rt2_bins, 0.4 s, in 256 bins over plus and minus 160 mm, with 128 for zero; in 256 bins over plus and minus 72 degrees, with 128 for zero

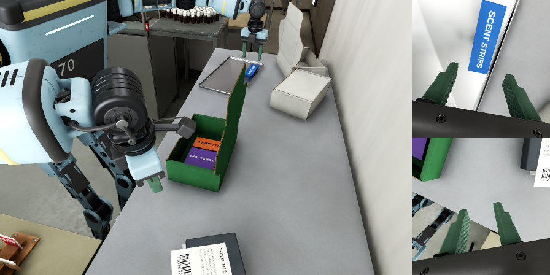R 532 -265 202, 0 19 -98, 71 -69 -14, 34. L 506 629 96, 1 -1 -100, 100 -3 1, 62. Base. Camera 756 -536 600, -29 70 -65, 92 38 1

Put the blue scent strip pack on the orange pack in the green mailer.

0 128 128 128 128 128 128 176 129 138 109 129 128 128 118 128 128 128
